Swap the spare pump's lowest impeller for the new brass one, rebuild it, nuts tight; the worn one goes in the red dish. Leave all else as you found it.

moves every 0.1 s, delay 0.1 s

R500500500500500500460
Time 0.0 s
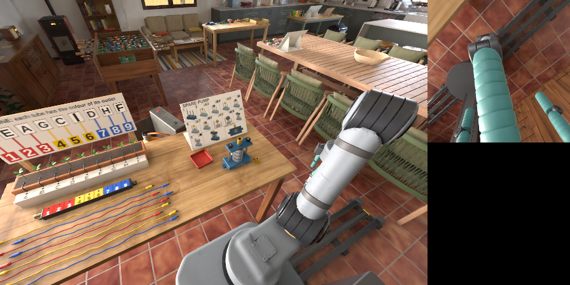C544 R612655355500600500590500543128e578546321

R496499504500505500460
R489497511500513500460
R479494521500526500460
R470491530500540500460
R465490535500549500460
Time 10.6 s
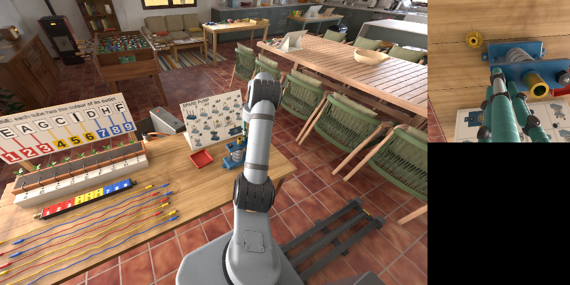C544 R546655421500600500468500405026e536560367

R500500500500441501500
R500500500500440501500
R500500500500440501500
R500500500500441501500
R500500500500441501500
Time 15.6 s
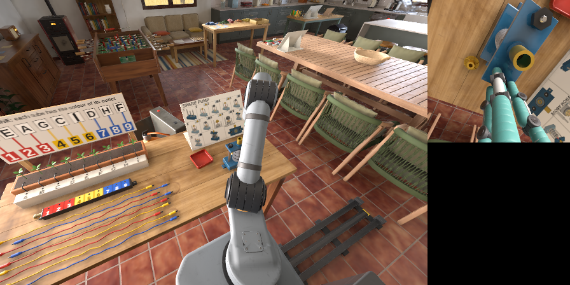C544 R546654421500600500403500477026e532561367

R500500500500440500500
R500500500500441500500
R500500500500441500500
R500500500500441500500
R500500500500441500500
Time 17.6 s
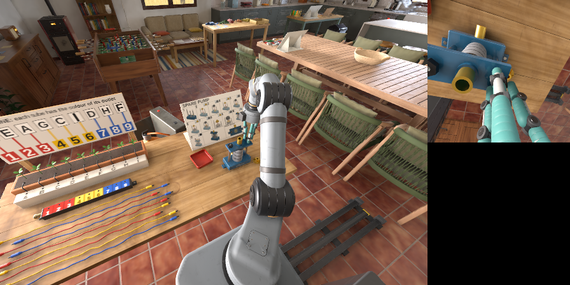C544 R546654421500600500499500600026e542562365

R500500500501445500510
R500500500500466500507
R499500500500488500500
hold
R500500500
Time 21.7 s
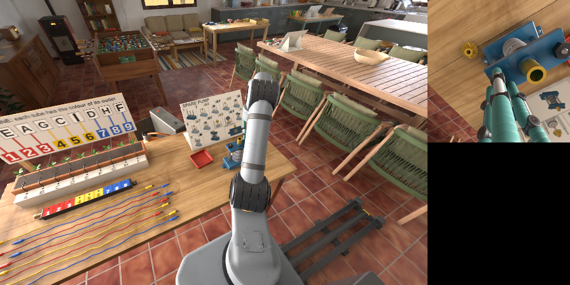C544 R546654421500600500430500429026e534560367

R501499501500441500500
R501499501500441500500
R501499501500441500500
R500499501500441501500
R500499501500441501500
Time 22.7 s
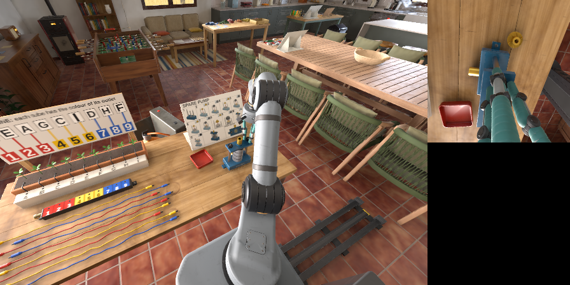C544 R546654421500600500599500490026e539560366

R500499500500441500500
R500499500500440500500
R500499500500440500500
R500499500500441500500
R500499500500441500500
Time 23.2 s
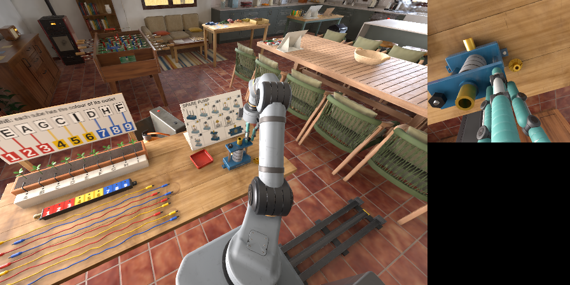C544 R546654421500600500552500585026e541561365

R500499500500440500500
R500499499500441500500
R500499499500445500510
R500499499500466500507
R500500499500488500500
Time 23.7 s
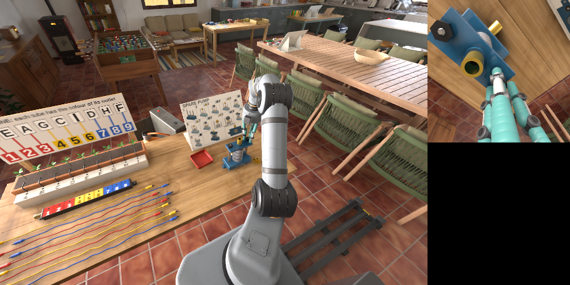C545 R546654421500600500448500585028e543562365

hold
hold
hold
hold
R500500500500525500500
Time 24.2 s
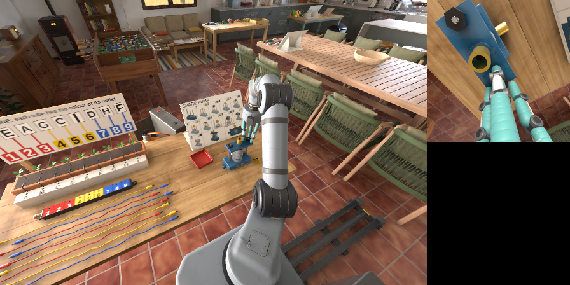C544 R546654421500600500439500579033e543562365

R500500501500549500500
R500500501500558500500e500501500
R500500500500559500500
R501500499500559500500
R500500500500559500500
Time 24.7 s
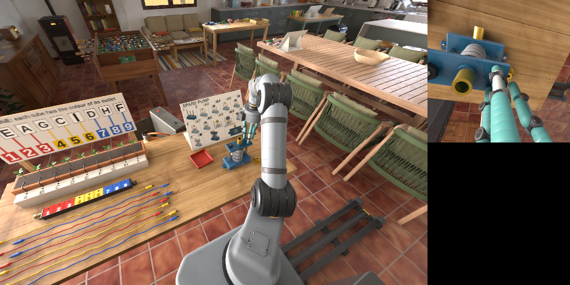C544 R546654421500600500527500596033e542562365

R499500500500559500500
R500500500500559500500
R500499500500559500500
R500499500500559500500
R500500500500559500500
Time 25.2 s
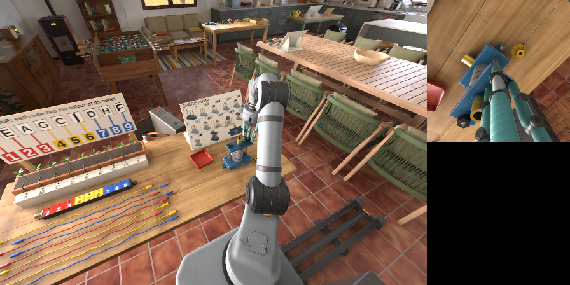C544 R546654421500600500598500518033e540561366

R500500500500559500500
R500500500500558500500
R500500500500558500500
R500500500500559500500
R500500500500559499500
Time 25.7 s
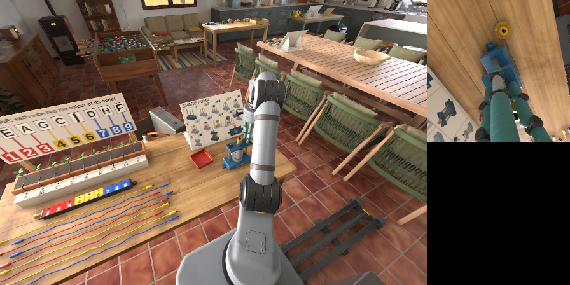C544 R546654421500600500560500420033e538560366

R500500500500559499500
R499500501500559500500
R500500501500559500500e498500500
R500500500500558499500
R501500500500559499500
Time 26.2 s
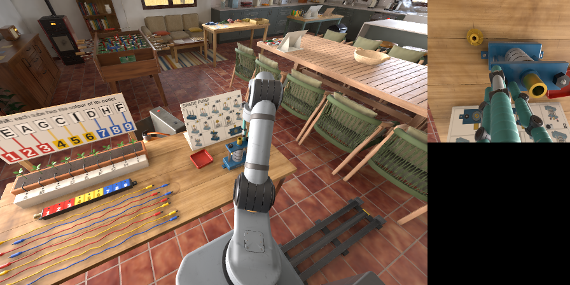C544 R546654421500600500454500411033e536560367

R499500500500559500500
R499500500500559500500
R500500500500555500489
R501500500500536500500
R500500500500510500500
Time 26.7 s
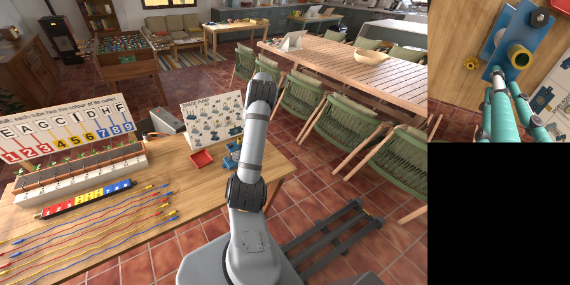C544 R546654421500600500400500495032e533561367

R500500500500479499500
R500500501500453499500
R500500501500442500500
R500500501500440500500
R500500501500441500500
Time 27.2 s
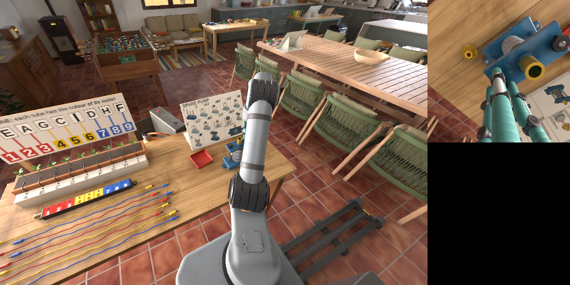C544 R546654421500600500422500437026e534560367

R500500500500441500500
R500500500500441500500
R500500500500440500500
R500500500500440500500e509500498
R500500500500441500500
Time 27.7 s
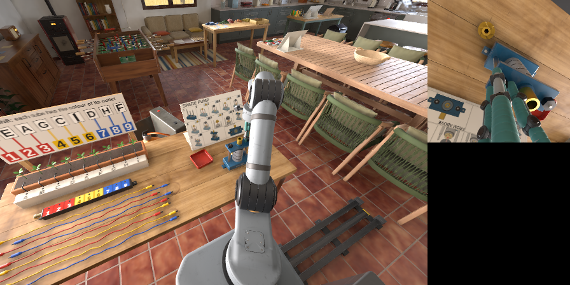C544 R546654421501600500524500403026e536560366

R500500500500441501500
R500500500500441500500
R500500500500441500500
R500500500499441500500
R500500500500441500500
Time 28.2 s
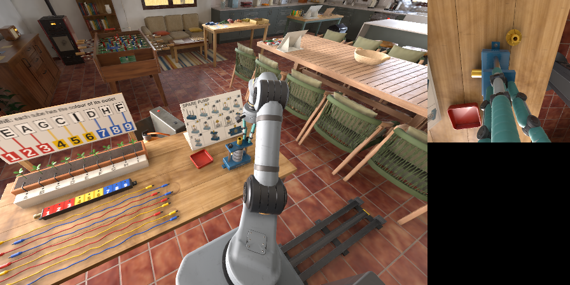C544 R546654421500600500598500479026e539560366

R500500500500441500500
R501500500500441500500
R501500500500441500500
R501500500500441500500
R501500500500441500500
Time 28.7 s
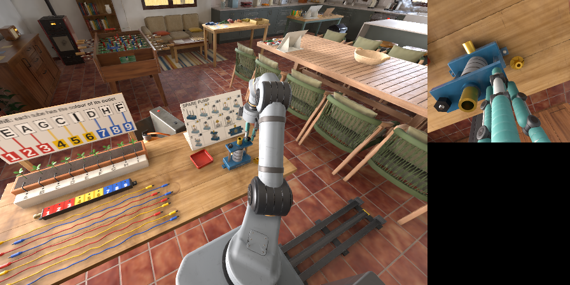C544 R546654421500600500562500579026e541561365

R500499500500440500500
R500499500500440500500
R500499500500441500500
R500499500500445500500
R500499500500466500500
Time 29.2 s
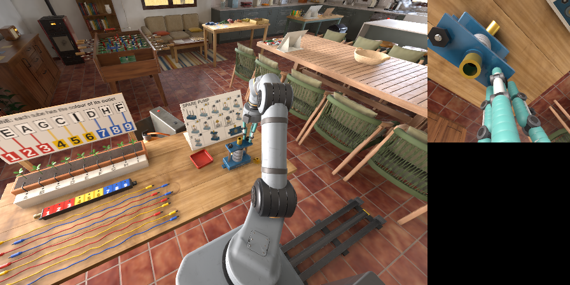C544 R546653421500600500456500590026e543562365

R500499500501488500500
hold
hold
R500492500
R500483499499502500500
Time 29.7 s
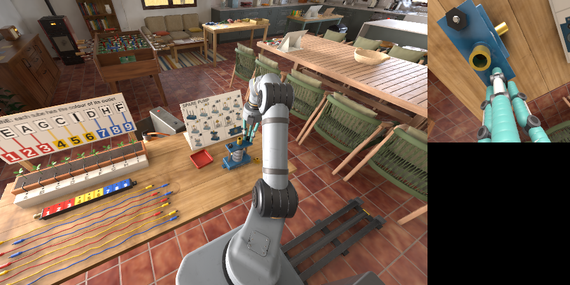C544 R546653421500600500439499579026e543562364

R501479495500508500500
R503481488500518500500
R507488476499534500500
R509497466499547500500e508482473
R509510463499554500500
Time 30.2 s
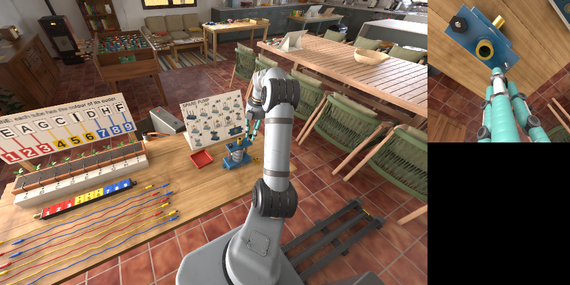C545 R548644413500600501474499596026e543555358

R509521465499556500500
R507531471499557501500
R505537477500557500500
R505540482500557500500
R504541486500557500500
